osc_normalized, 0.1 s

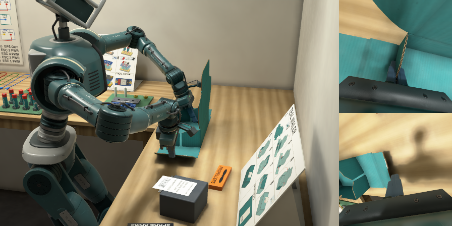R 395 -155 60, 8 31 -95, -23 -92 -32, 0. L 508 240 18, 43 -10 -90, -23 -97 0, 3. Base. Camera 351 -1516 779, 2 92 -38, 100 -3 0

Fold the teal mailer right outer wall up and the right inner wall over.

[0.018, 0.017, -0.051, 0.000, 0.000, 0.000, 1.00, 0.001, -0.010, 0.000, 0.000, 0.000, 0.000, 0.99, 0.000, 0.000, 0.000]
